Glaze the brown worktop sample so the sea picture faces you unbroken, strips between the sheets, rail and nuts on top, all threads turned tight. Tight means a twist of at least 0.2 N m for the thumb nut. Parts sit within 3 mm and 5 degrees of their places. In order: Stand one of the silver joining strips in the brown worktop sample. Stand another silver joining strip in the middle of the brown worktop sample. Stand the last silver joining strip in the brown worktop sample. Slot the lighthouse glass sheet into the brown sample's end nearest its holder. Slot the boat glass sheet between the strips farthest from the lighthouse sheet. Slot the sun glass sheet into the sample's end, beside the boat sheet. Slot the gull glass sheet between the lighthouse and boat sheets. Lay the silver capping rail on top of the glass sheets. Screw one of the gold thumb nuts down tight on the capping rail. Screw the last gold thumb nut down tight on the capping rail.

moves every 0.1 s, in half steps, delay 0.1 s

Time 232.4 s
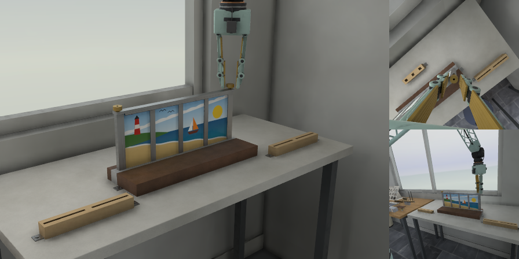C518 R533582633500600500600500496037e576428548

R500500500500420500500
R500500500499420499500
R500500500499418499500
R500500500500418500500
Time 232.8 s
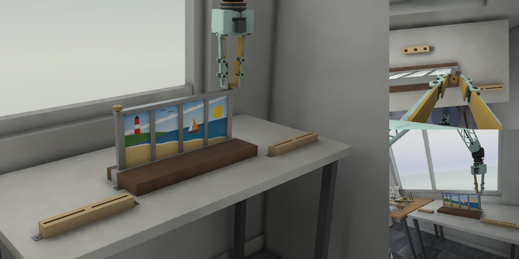C518 R533582633500600500585500553037e576429548

R500500500500420500500
R500500500500420500500
R500502500500420500500
R500500500500420500500
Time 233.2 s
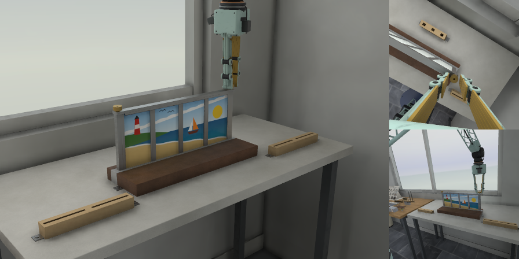C518 R533582633500600500538500592037e576429548

R500498500500420500500
R500500500500420500500
R500500500500420500500
R500500500499420501500
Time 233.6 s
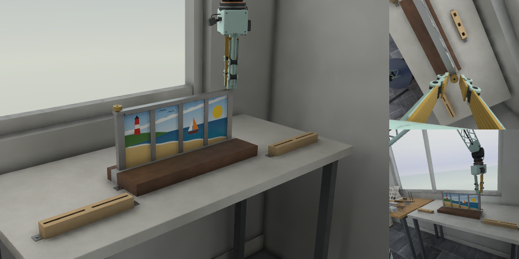C518 R533582633501600500479500598037e576429548

R500500500499420501500
R500500500500420500500
R500500500500422500500
R500500500500434500500
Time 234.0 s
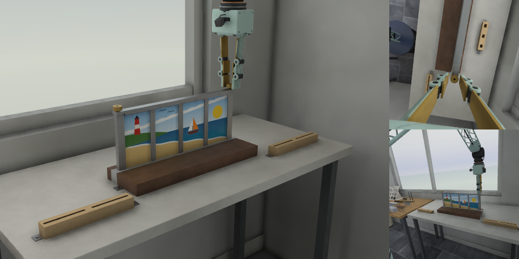C518 R533582633500600500427500568037e576429548

R501500501500452500485
R499500499500474500500
hold
R500500500
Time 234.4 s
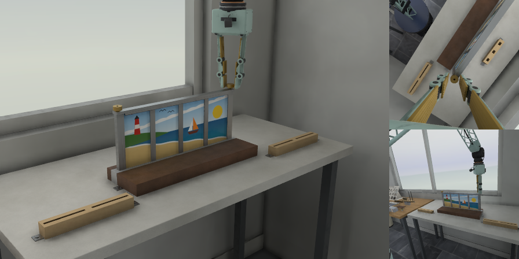C518 R533582633500600500407500537033e576429548

hold
hold
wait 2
R503500500500518500500
R503500500500540500500
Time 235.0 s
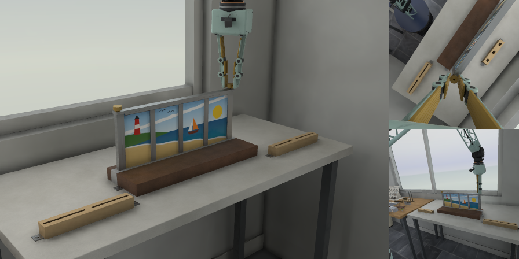C518 R533582633500600500407500537026e576429548

R503500500500560500500
R501500499500574500500
R501500499500580500500
R503500500499582499500
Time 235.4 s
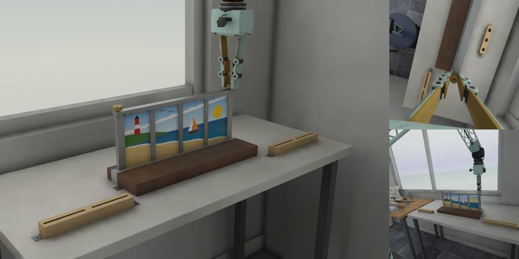C518 R533582633500600500429500571026e576428548

R503500500499582499500
R501500499500582500500
R501500499501582499500
R501500499499582499500
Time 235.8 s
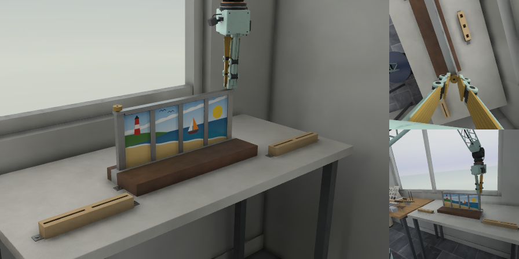C518 R533582633499600500482500598025e577428548

R501500499499582499500
R501500499500582500500
R501500499500582500500
R500500500499582499500
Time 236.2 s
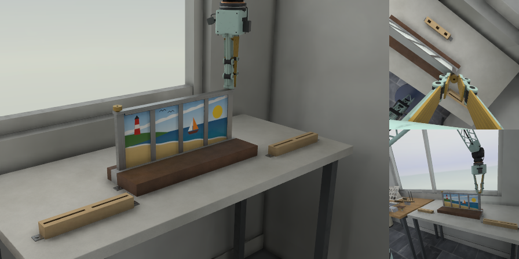C518 R533582633500600500542500591025e576428548

R500500500499582499500
R501500499500582500500
R501500499501580501500
R501500499500580500500
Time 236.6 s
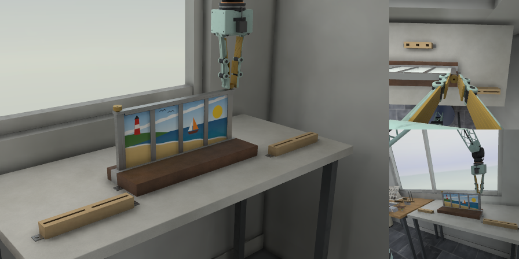C518 R533582633500600500587500550025e576429548

R500500500499580499500
R501498499500580500500
R501498499500580500500
R501498499500582500500
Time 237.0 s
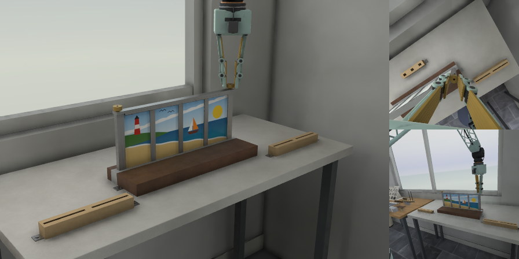C518 R533582633500600500600500492025e576429548

R500498500499582499500
R501498499500580500500
R503498500500580500500
R503498500500580500500
